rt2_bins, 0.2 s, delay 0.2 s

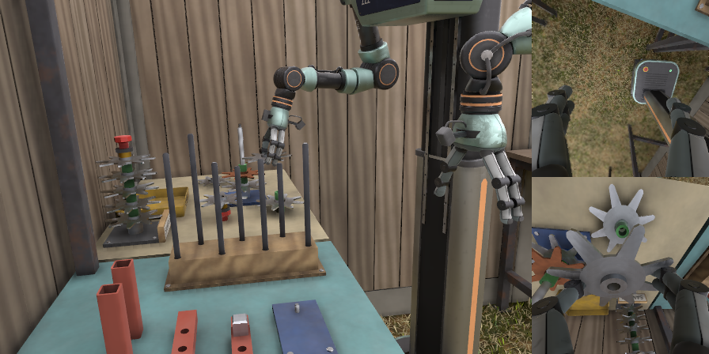R 339 -251 168, 33 1 -94, 10 99 5, 84, tips 0 -53 146, 12 44 147, -12 53 146. L 203 363 188, 0 0 -100, 0 -100 0, 126, tips 0 75 145, 12 -74 147, -12 -74 147. Base. Camera 755 866 422, -33 -91 -25, -93 36 -5

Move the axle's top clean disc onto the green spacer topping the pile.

0 121 134 108 128 126 141 114 128 128 128 128 128 128 128 128 128 128 128 128 128 128 128 0 128 128 128 128 128 128 128 128 128 128 128 128
